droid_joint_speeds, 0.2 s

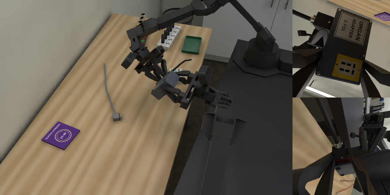R joints 32 46 65 47 104 -48, 357 -110 158, -77 36 -53, -56 3 83, 24. L joints 83 55 66 -98 86 127, 329 -66 198, 100 -1 9, 2 100 -9, 60. Camera 56 745 929, 29 -67 -69, -92 -40 0

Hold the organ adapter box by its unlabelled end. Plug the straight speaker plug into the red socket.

[0.01, 0.00, 0.00, 0.00, -0.01, 0.00, 0.79, 0.00, 0.00, 0.00, 0.02, 0.01, 0.01, 0.25]
